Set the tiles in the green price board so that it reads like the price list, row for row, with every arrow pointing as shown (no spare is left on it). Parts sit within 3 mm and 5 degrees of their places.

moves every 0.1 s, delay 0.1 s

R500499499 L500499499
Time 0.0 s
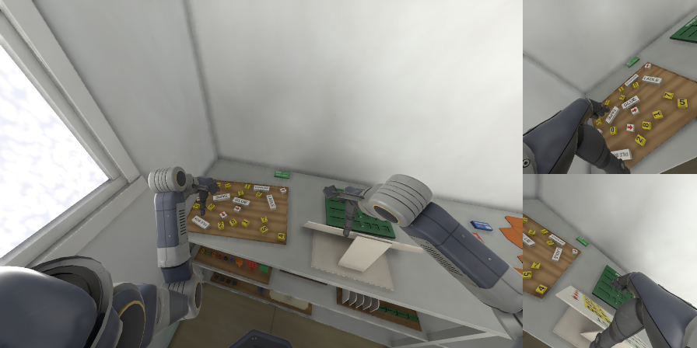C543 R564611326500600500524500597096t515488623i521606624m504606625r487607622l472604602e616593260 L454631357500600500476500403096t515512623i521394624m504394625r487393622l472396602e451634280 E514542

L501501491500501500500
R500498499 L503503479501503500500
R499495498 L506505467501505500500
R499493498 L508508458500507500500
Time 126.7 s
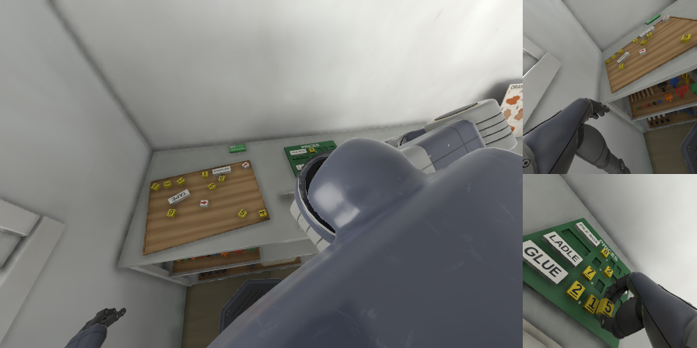C553 R598664389517598503478501598025t515527624i524567625m506567625r490543556l478542551e595553312 L420640235500600500546500411096t515512623i521394624m504394625r487393622l472396602e492625188 E453552

R506509501
R500506499t501516496i499492498
R499504499
hold
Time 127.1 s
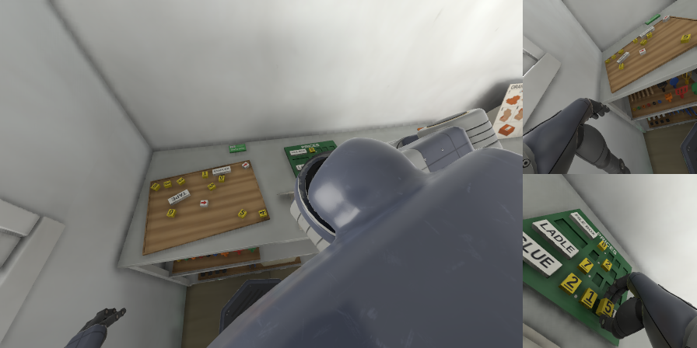C553 R601668389517599503480501598025t515527624i524567625m506567625r490543556l478542551e595558313 L420640235500600500546500411096t515512623i521394624m504394625r487393622l472396602e492625188 E453552

hold
Rt501515496m500493498
hold
hold
hold
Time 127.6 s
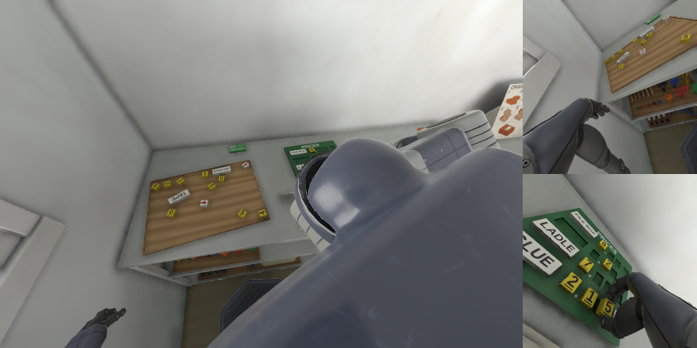C553 R601668389517598503480501598025t515527624i524567625m506568625r490543556l478542551e595558313 L420640235500600500546500411096t515512623i521394624m504394625r487393622l472396602e492625188 E453552

hold
R498499499
hold
hold
hold
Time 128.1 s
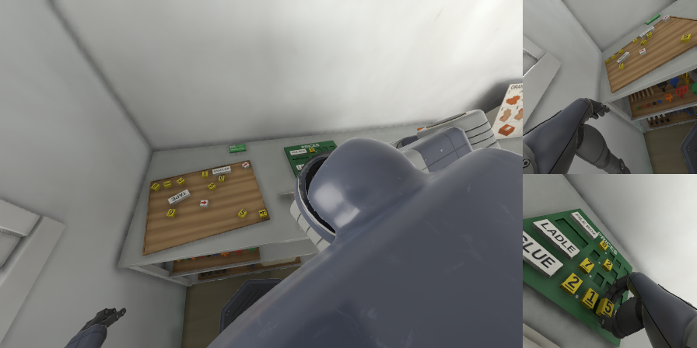C553 R601668389517598503480501598025t515527624i524567625m506568625r490543556l478542551e595558313 L420640235500600500546500411096t515512623i521394624m504394625r487393622l472396602e492625188 E453552

R499501499500501500500
R498503500500502500500t502514496i499493498m500493498
R498504500
R499505499
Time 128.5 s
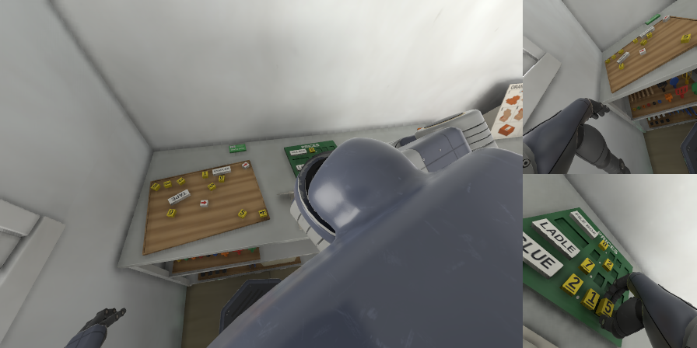C553 R600669389517598502481501598025t515527624i524567625m506568625r490543556l478542551e594558314 L420640235500600500546500411096t515512623i521394624m504394625r487393622l472396602e492625188 E453552

R499505499
R500504499t502516495i499492498m500492497
Rt502518495i498491498
R499502499500500500500t502520494m499491496
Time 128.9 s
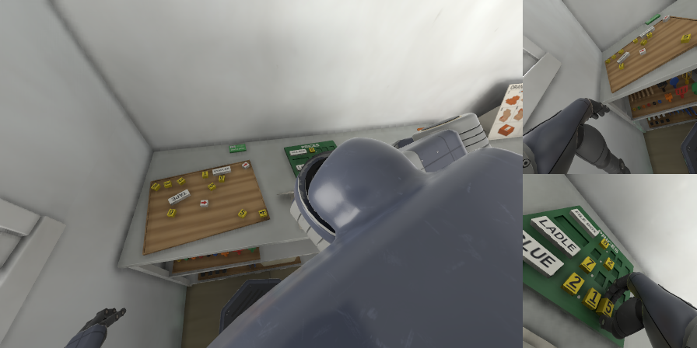C553 R601671390517598503482501598025t515527624i524567625m507567625r490543556l478542551e594560314 L420640236500600500546500411096t515512623i521394624m504394625r487393622l472396602e492625188 E453552

R498502499t502521494i498490497m499490496
hold
Rt502516495i499492498m500493497
R499501499t501506499i500497500m500497499
Rt500499500i500501500m500501500
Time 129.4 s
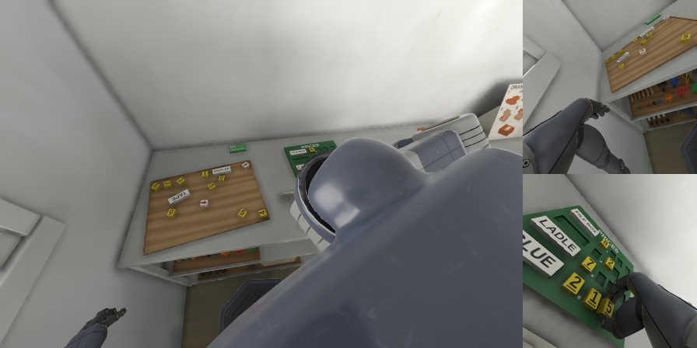C553 R601671390517598503482500598025t514527624i523567625m506567625r490543556l478542551e594560314 L420640236500600500546500411096t515512623i521394624m504394625r487393622l472396602e492625188 E453552

Rt500498500i500502500m500502500
R499500498t500497500i500504500m500503500
R499498498t501497500i500505500m500504500
R499495499500499500500t501494500i501509500m500506500r500498504l500499501
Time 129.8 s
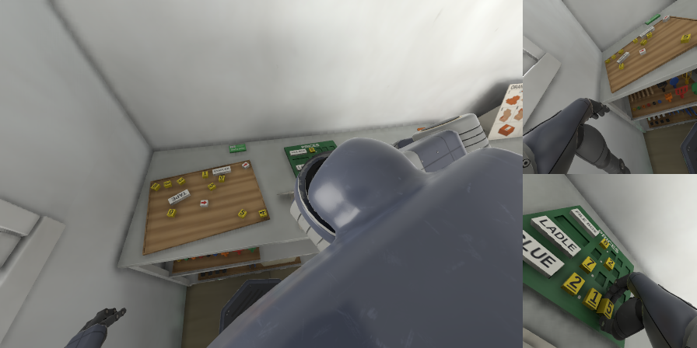C553 R600671389517598503482501598030t514524624i523568625m506569625r490543556l478542551e594560314 L420640236500600500546500411096t515512623i521394624m504394625r487393622l472396602e492625188 E453552

R496485499498495502500i501506500r500499504l500498505e500489500
R488477496496492505500i501503500m500503500r500498507l500499504e499479499
R470478490497493504500l500499503e498475500
R452484485499497502500t500499500r500500503l501498503e497474499
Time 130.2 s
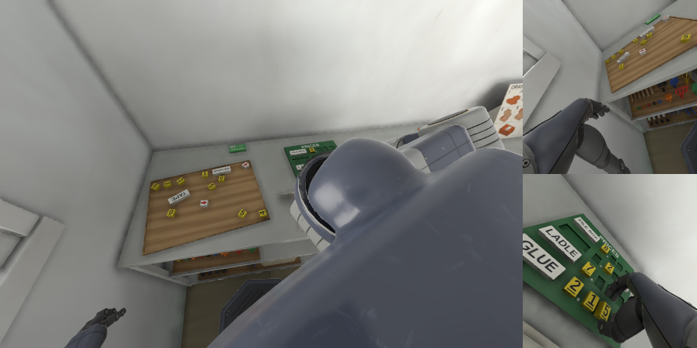C553 R598665389514599501475503597042t515519624i524576625m506575625r490541560l478540555e594555313 L420640235500600500546500411096t515512623i521394624m504394625r487393622l472396602e492625188 E453552

R443489482503503501500r500500502l501499503
R441492482506508500500r500500502
R441495481505507501500
R441497481503504502500r500500502l500500501
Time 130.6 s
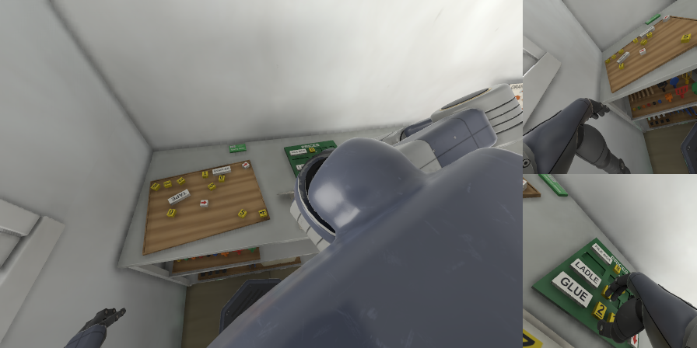C553 R575660382512599504478499598043t515518624i524576625m506575625r490541565l479539558e593546313 L420640235500600500546500411096t515512623i521394624m504394625r487393622l472396602e492625188 E453552

R441498482501503502500l500500501
R441498482e485503524
R441499482499502502500e481506528
R441499482499502502500e479510529
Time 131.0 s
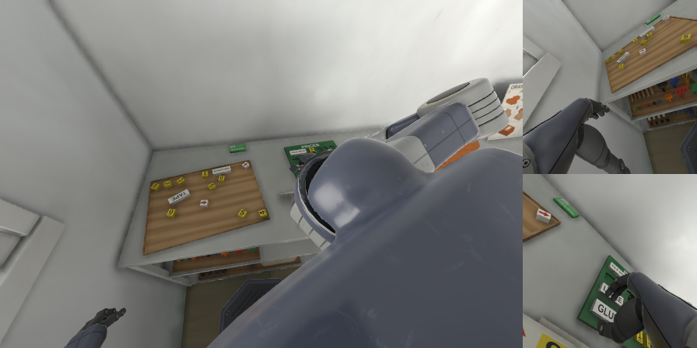C553 R549659375510599506483496598043t515518624i524576625m506575625r490541566l479539559e589547320 L420640236500600500546500411096t515512623i521394624m504394625r487393622l472396602e492625188 E453552

R441500482499502501500
R441500482499502501500e481529524
R441501482499502502500e485542517
R442501482499502502500e480545517
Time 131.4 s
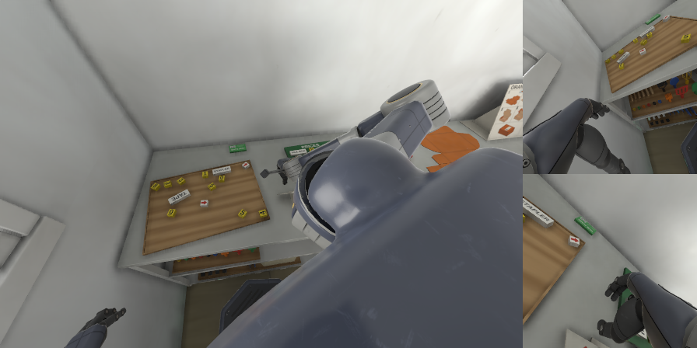C553 R523659367508600504486497599043t515518624i524576625m506575625r490541566l479539559e580555332 L420640235500600500546500411096t515512623i521394624m504394625r487393622l472396602e492625188 E453552

R442501482499502501500e467540522
R441501482499502501500e457532525
R441502482499502502500e451530522
R442503482500502502500e448530517
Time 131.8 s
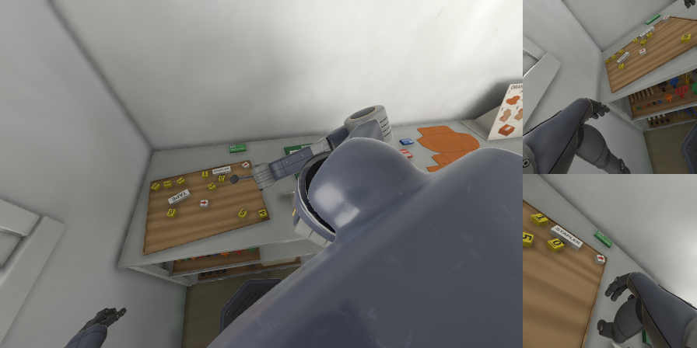C553 R498660360506600502489499599043t515518624i524576625m506575625r490541566l479539559e567573341 L420640236500600500546500411096t515512623i521394624m504394625r487393622l472396602e492625188 E453552

R442502482500502502500e445527513
R442503482499502502500e442524508
R442504481499502502500e442522503
R442505482500502502500e441520498
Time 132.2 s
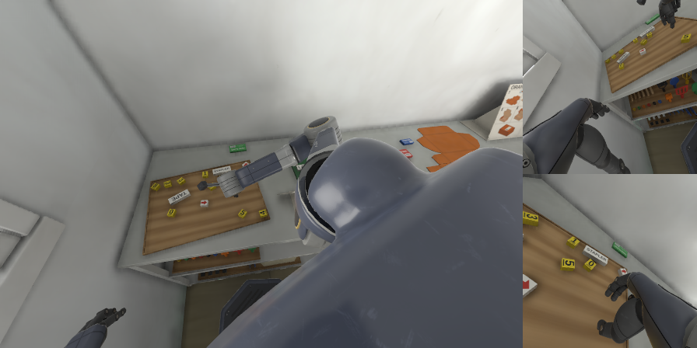C553 R472661352503600501493500600043t515518624i524576625m506575625r490541566l479539559e543584347 L421640235500600500546500411096t515512623i521394624m504394625r487393622l472396602e493625188 E453552

R443506482500502502500e443517493
R446507483e447514489
R458508486500501502500e458510489
R471509490
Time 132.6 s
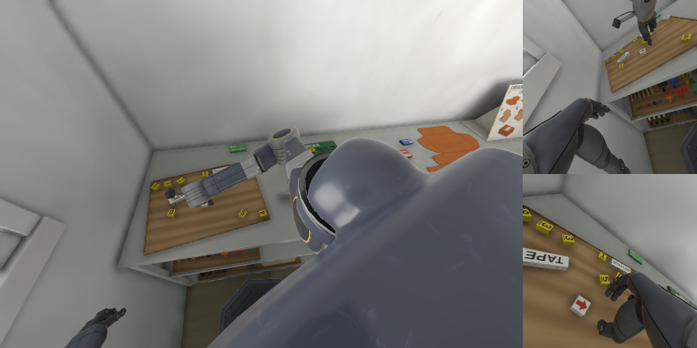C553 R447665345501600500496500600043t515518624i524576625m506575625r490541566l479539559e519592345 L421640235500600500546500411096t515512623i521394624m504394625r487393622l472396602e493625188 E453552

R486507495
R496504499
R500501500
hold
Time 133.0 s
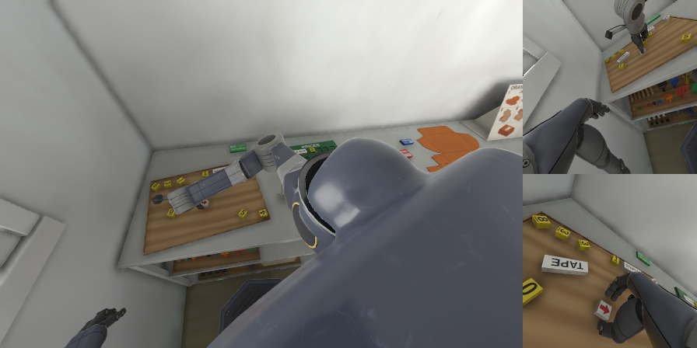C553 R439668343500600500496500600043t515518624i524576625m506575625r490541566l479539559e511594342 L421640235500600500546500411096t515512623i521394624m504394625r487393622l472396602e493625188 E453552

hold
hold
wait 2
R502499500
hold
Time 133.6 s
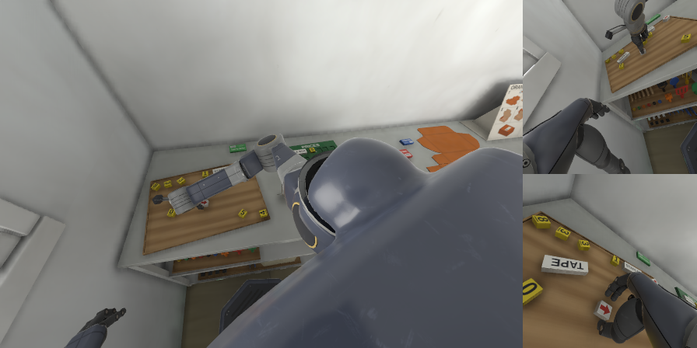C553 R439668343500600500496500600043t515518624i524576625m506575625r490541566l479539559e511594342 L421640235500600500546500411096t515512623i521394624m504394625r487393622l472396602e493625188 E453552

hold
hold
R501487505500507499500t500498500i500502500m500502500
R502476512500514497500
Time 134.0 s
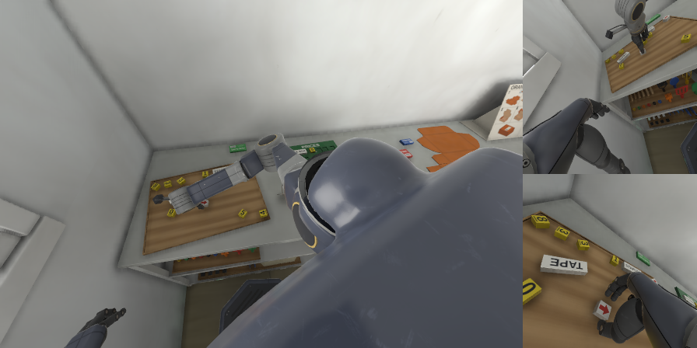C553 R440667343500600500497500600043t515518624i524576625m506575625r490541566l479539559e511594342 L421640235500600500546500411096t515512623i521394624m504394625r487393622l472396602e493625188 E453552

R503479519500521495500m500502500e485492499
R504488523499527494500e479495495
R505495526499530494500e477497492
R505501526498530495500e476499490
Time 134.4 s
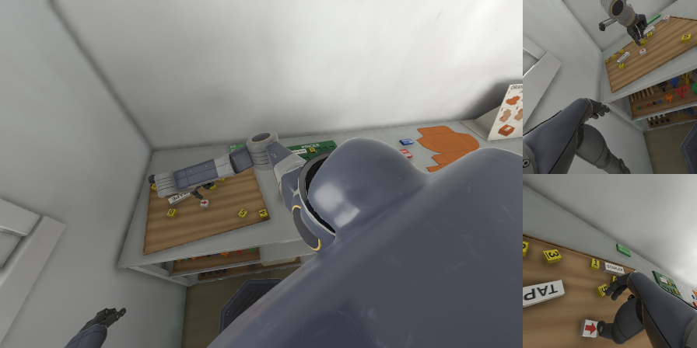C553 R441660352507600498532500595046t515516624i524578625m506578625r490541566l479539559e505592341 L421640235500600500546500411096t515512623i521394624m504394625r487393622l472396602e493625188 E453552

R505506526497529495500e474499488
R505510525497527495500
R504513520498522496500
R503514513499515498500
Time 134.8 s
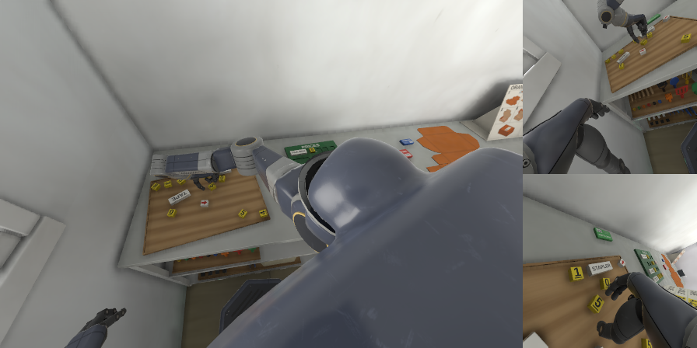C553 R443663363512599489568500573047t515516624i524578625m506578625r490541566l479539559e494591336 L421640235500600500546500411096t515512623i521394624m504394625r487393622l472396602e493625188 E453552

R503510506500507499500
R502505502
hold
hold
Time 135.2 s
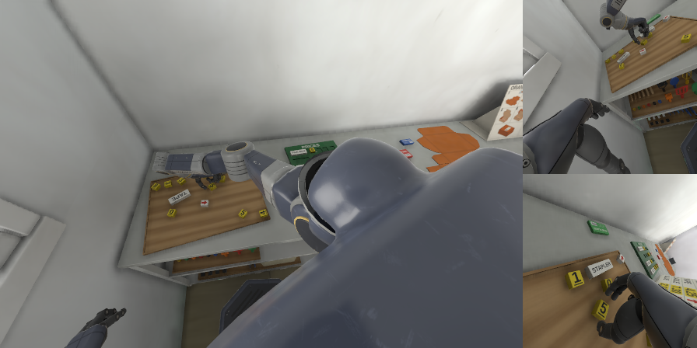C553 R444667365512598487575500567047t515516624i524578625m506578625r490541566l479539559e488592332 L421640235500600500546500411096t515512623i521394624m504394625r487393622l472396602e493625188 E453552

hold
R502507499500500501500t500509500i500492500m500492500
R503513499t500512500i500488500m500488500
R502510499i500489500m500489500
R501503499t501508499i499497500m500497499r500500499
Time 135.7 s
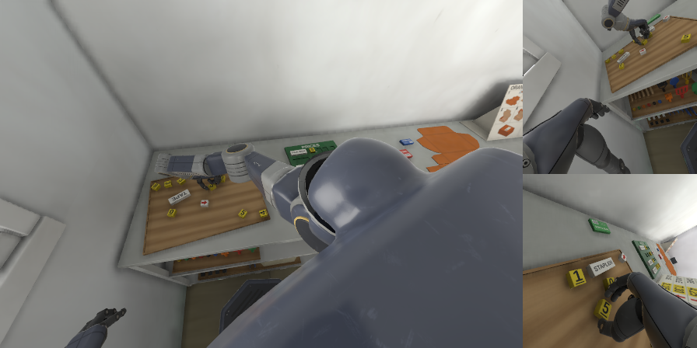C553 R444670365511599487575500567033t515523624i524571625m506571625r490541566l479539559e488593331 L421640235500600500546500411096t515512623i521394624m504394625r487393622l472396602e493625188 E453552

Rt502520494i498493498m500492497r500500497l501501498
Rt504533487i498486495m499486493
R500497500i498484495m499485494r500500497l501500497
R500493500t503531488i498482495m499483494r500500497l500500498
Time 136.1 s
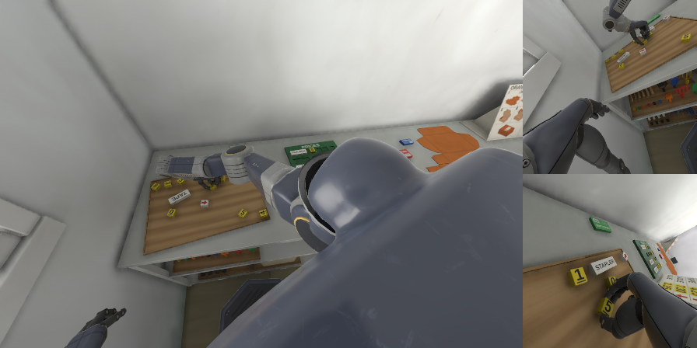C553 R444671365511599487575500567025t515529624i523568625m506568625r490541564l479540558e488594331 L421640235500600500546500411096t515512623i521394624m504394625r487393622l472396602e493625188 E453552

R501487499t503530488i498483495m500484494r500500497l500500498
R504482500t503528489i499484495m500485494r500500497l500500498
R517481507500497500500t502525491i499487496m500488495r500500497l500501498
R534483514500493500500t501521493i499489497m500490496l500501498e543496527
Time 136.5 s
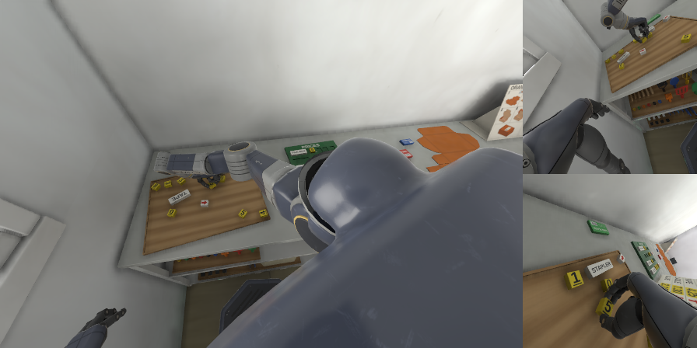C553 R445666365511599487574500567024t515528624i523568625m506567625r490541561l479540555e490592333 L421640235500600500546500411096t515512623i521394624m504394625r487393622l472396602e493625188 E453552

R548487520500490500500t501518495i499491498m500491497r500501497l500501498e557497528
R555491523500488500500t501516495i499492498m500492497l500501498e563498523
R557494524500488500500t501515496l500501498e564497516
R557495524500488500500t501514496i499493498m499493497r499501499e563496509
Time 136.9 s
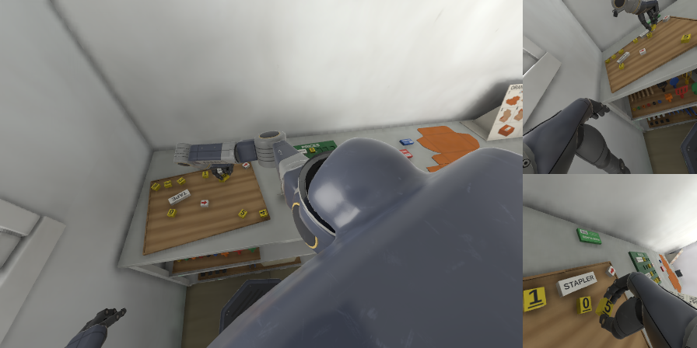C553 R463661374513599489564500576025t515528624i524568625m507568625r490541558l478541552e514591344 L421640235500600500546500411096t515512623i521394624m504394625r487393622l472396602e493625188 E453552

R557495525500488500500t501515496r499501499e562493504
R558496525500488500500t501517495i499492498m499492497e560491499
R558497524500488499500t501520494i499490498m500490497r500501499e558489494
R558498524500488499500t502521493i499490497e555488489
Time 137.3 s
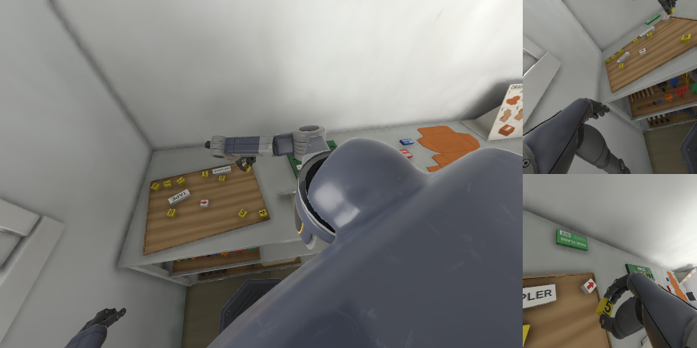C553 R488659385514599492549500587025t515528624i523568625m506568625r490542556l478542551e541588346 L421640235500600500546500411096t515512623i521394624m504394625r487393622l472396602e493625188 E453552

R557499524500488500500t502522493i499488497m500489496e552488485
R557499524500488500500t502521493i499489497e548487483
R557499524500488500500e544488480
R557499524500488500500e539487479
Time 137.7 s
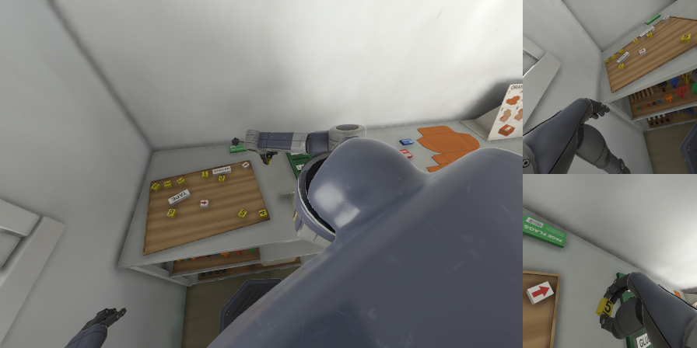C553 R513659396516598494532500595025t515528624i524567625m507567625r490543556l478542551e563583340 L421640235500600500546500411096t515512623i521394624m504394625r487393622l472396602e492625188 E453552

R557499524501488500500t502520494i499490497e534487479
R557500525501488500500e528489480
R557501524500488500500e523490482
R557501524500487500500m499490497e517491486
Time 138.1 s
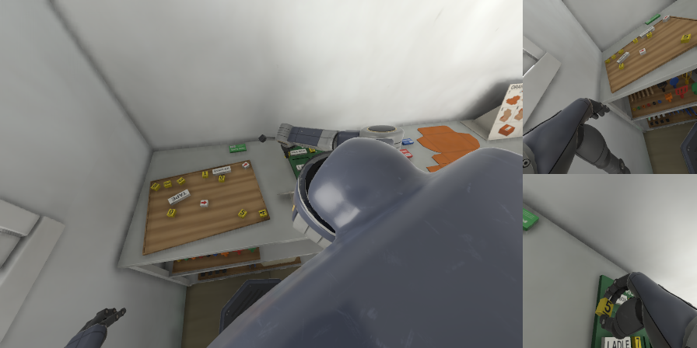C553 R538659407517598497514501599025t515528624i524567625m507567625r490543556l478542551e578578331 L420640235500600500546500411096t515512623i521394624m504394625r487393622l472396602e492625188 E453552

R556502524500487500500e512492489
R556502524501488500500t502519495i498491498e506497494
R550503521501489500500e501505498
R543503518501490500500t502518495i499491498m500491497e497513499
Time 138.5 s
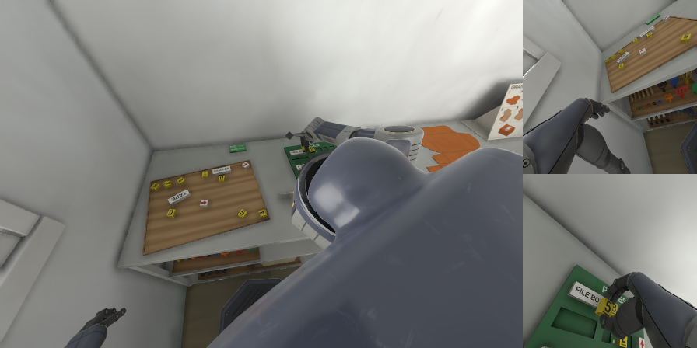C553 R563661418517599500496501600025t515527624i524567625m506567625r490543556l478542551e583575327 L420640235500600500546500411096t515512623i521394624m504394625r487393622l472396602e492625188 E453552

R538504517501491500500t502517495i499491498e492521501
R533507515501492500500t502516495i499492498m500492497e486525505
R526511510500494500500t501515496
R514512504500496499500i499493498m499493498
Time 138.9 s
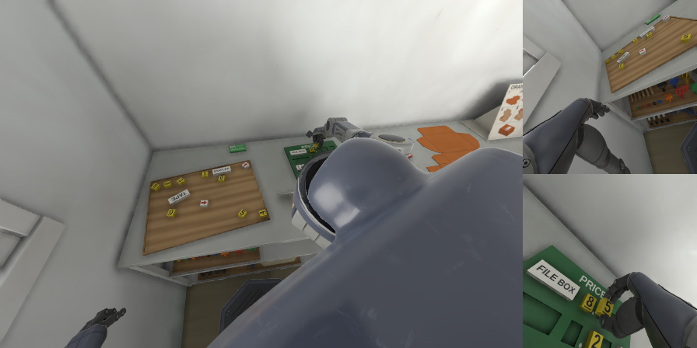C553 R580663426516599503483500599025t515527624i524567625m507567625r490543556l478542551e580583327 L420640235500600500546500411096t515512623i521394624m504394625r487393622l472396602e492625188 E453552

R504510499
R500505498
R500502499m500492497
R500500499
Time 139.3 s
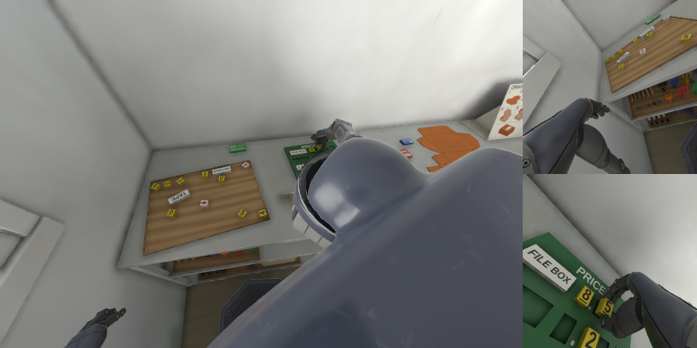C553 R584668427517599503480501598025t515527624i523568625m506568625r490543556l478542551e576588329 L420640235500600500546500411096t515512623i521394624m504394625r487393622l472396602e492625188 E453552

hold
hold
hold
Rt501516495i499492498
hold
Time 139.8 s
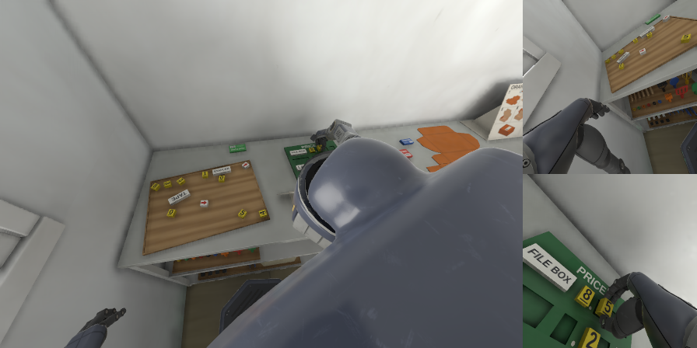C553 R584668427517599503480500598025t515527624i523567625m506567625r490543556l478542551e575588329 L420640235500600500546500411096t515512623i521394624m504394625r487393622l472396602e492625188 E453552

hold
Rt502517495i499491498m499491497
Rt502519495
R499498498
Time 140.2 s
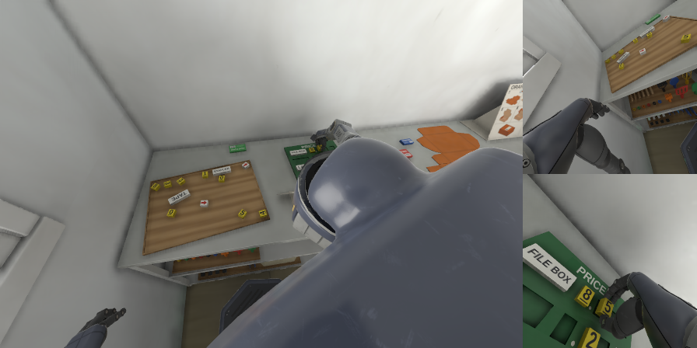C553 R584668427517598503480500598025t515527624i523567625m506567625r490543556l478542551e575588329 L420640235500600500546500411096t515512623i521394624m504394625r487393622l472396602e492625188 E453552

hold
Rt501517495
Rt501516495m500492497
Rt501515496i500492498
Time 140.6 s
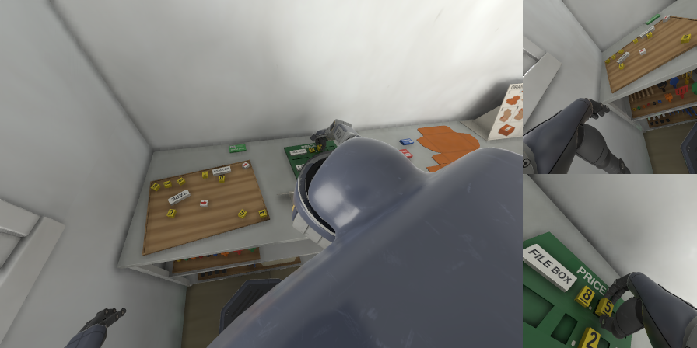C553 R584668427517598503480500598025t515528624i523568625m506567625r490543556l478542551e575588329 L420640235500600500546500411096t515512623i521394624m504394625r487393622l472396602e492625188 E453552

hold
R499500498t501515496m500493498
R499502498500499500500t501514496i499493498
R499504498
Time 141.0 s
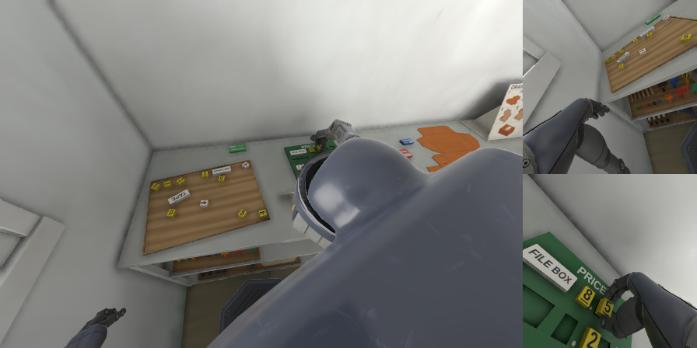C553 R584668427517598503480500598025t515527624i524567625m506568625r490543556l478542551e575588329 L420640235500600500546500411096t515512623i521394624m504394625r487393622l472396602e492625188 E453552

R500504498
R500503498
R500504498t501516496i499493498m500492497
Rt502517495i499492498
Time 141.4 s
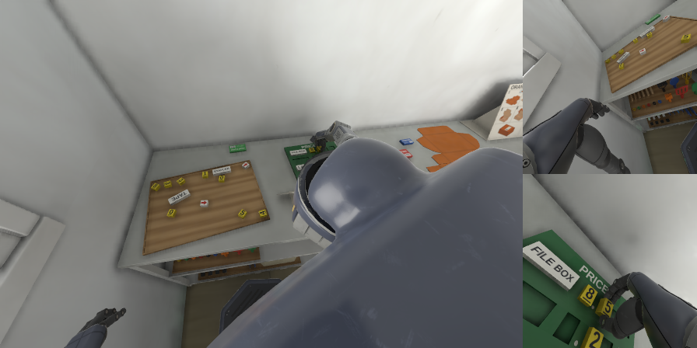C553 R584670427517598503479500598025t514527624i524567625m506567625r490543556l478542551e574589329 L420640235500600500546500411096t515512623i521394624m504394625r487393622l472396602e492625188 E453552

R499503498t502518495m499491497
hold
hold
R499500498t502516496i499493498m500492497
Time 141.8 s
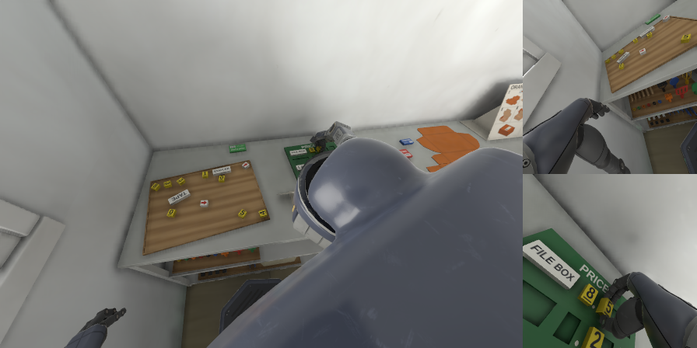C553 R584671427517598503479500598025t514527624i524567625m506567625r490543556l478542551e574590330 L420640235500600500546500411096t515512623i521394624m504394625r487393622l472396602e492625188 E453552

Rt501507498i500497499m500496499
Rt500499500i500501500m500501500
R499499498t500498500i500502500m500502500
R499498498t500497500i500503500m500503500
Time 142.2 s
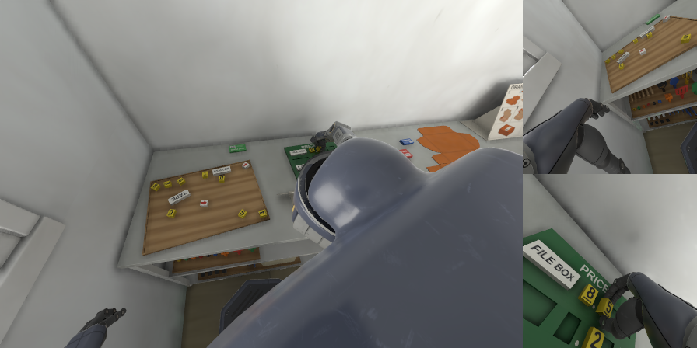C553 R584671427517598503479500598028t514526624i524568625m506569626r490543556l478542551e574590329 L420640235500600500546500411096t515512623i521394624m504394625r487393622l472396602e492625188 E453552

R499495499t500496500i500504500m500504500
R496485498500499500500t500493500i500507500m500506500r500498502l500499501
R489476496t501494500i500505500r500498506l501498505
R473477490501497501500r500500505l500499504e521478491
